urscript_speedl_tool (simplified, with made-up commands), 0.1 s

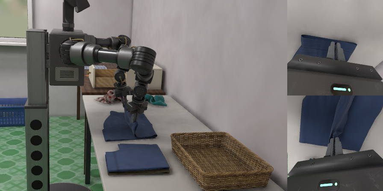R -17 577 1704, -12 96 26, 76 -7 65, 4. L -88 611 2126, 21 98 7, 93 -22 30, 6. Base. Camera 666, 1 24 97, 100 -6 0

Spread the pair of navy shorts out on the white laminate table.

right: speedl(in_tool([0.006, -0.074, 0.056, 0.05, 0.17, -0.31]), a=5)
right: rq_move(253)
left: speedl(in_tool([-0.006, -0.036, 0.017, -0.11, -0.02, 0.04]), a=5)
left: rq_move(238)
set_base([0.000, 0.000, 0.00])
